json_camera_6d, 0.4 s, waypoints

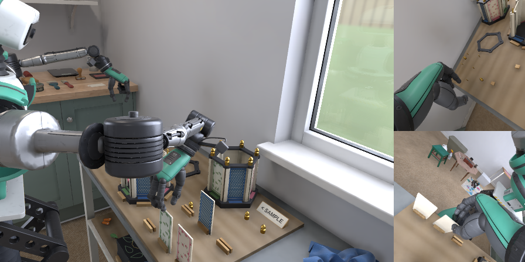R -75 185 799, -9 94 33, -73 16 -67, 24, tips 15 28 124, 24 66 125, 6 66 125, -10 40 66, -22 39 59. L -335 -140 1353, -5 92 38, -100 -5 -2, 20, tips 15 -22 124, 15 -72 125, 6 -43 74, -9 -40 66, -22 -39 59. Base. Camera 637, 4 -92 -38
{"right": {"position": [-0.075, 0.185, 0.799], "rotation": [0.679, 0.303, -0.669, -0.729, 0.163, -0.665], "gripper": 0.024, "thumb": [0.015, 0.028, 0.124], "index": [0.024, 0.066, 0.125], "middle": [0.006, 0.066, 0.125], "ring": [-0.010, 0.040, 0.066], "little": [-0.022, 0.039, 0.059]}, "left": {"position": [-0.335, -0.140, 1.353], "rotation": [-0.001, 0.381, -0.925, -0.999, -0.046, -0.018], "gripper": 0.020, "thumb": [0.015, -0.022, 0.124], "index": [0.015, -0.072, 0.125], "middle": [0.006, -0.043, 0.074], "ring": [-0.009, -0.040, 0.066], "little": [-0.022, -0.039, 0.059]}, "base": [0.000, 0.000, 0.000]}

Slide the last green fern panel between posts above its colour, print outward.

{"right": {"position": [-0.076, 0.191, 0.802], "rotation": [0.677, 0.301, -0.671, -0.730, 0.162, -0.664], "gripper": 0.022, "thumb": [0.015, 0.030, 0.124], "index": [0.024, 0.064, 0.125], "middle": [0.006, 0.064, 0.125], "ring": [-0.010, 0.040, 0.066], "little": [-0.022, 0.039, 0.059]}, "left": {"position": [-0.334, -0.142, 1.353], "rotation": [0.002, 0.381, -0.925, -0.999, -0.045, -0.021], "gripper": 0.020, "thumb": [0.015, -0.023, 0.124], "index": [0.016, -0.071, 0.125], "middle": [0.006, -0.043, 0.074], "ring": [-0.009, -0.040, 0.065], "little": [-0.021, -0.039, 0.059]}, "base": [0.000, 0.000, 0.000]}
